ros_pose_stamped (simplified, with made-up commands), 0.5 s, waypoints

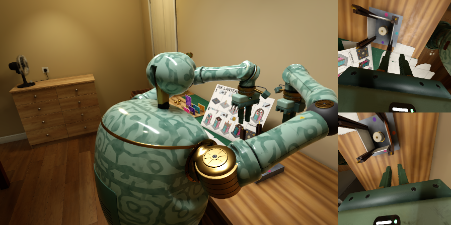R 588 -168 244, -1 -1 -100, 98 -21 -1, 18. L 490 -30 257, 0 -1 -100, -98 18 0, 26. Base. Camera -246 -526 660, 53 76 -39, 81 -59 -6
right_pose: {position: {x: 0.5879, y: -0.1683, z: 0.2438}, orientation: {x: 0.777, y: 0.629, z: -0.005, w: 0.000}}
right_gripper: {position: 0.0178}
left_pose: {position: {x: 0.4900, y: -0.0303, z: 0.2571}, orientation: {x: 0.639, y: -0.770, z: 0.004, w: 0.002}}
left_gripper: {position: 0.0258}
base: {forward: 0.0000, left: 0.0000, turn_left: 0.000}

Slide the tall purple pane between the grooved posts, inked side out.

right_pose: {position: {x: 0.6171, y: -0.0674, z: 0.2599}, orientation: {x: 0.777, y: 0.629, z: -0.001, w: 0.001}}
left_pose: {position: {x: 0.4456, y: 0.0886, z: 0.2036}, orientation: {x: 0.645, y: -0.764, z: -0.001, w: 0.003}}
base: {forward: 0.0000, left: 0.0001, turn_left: 0.000}
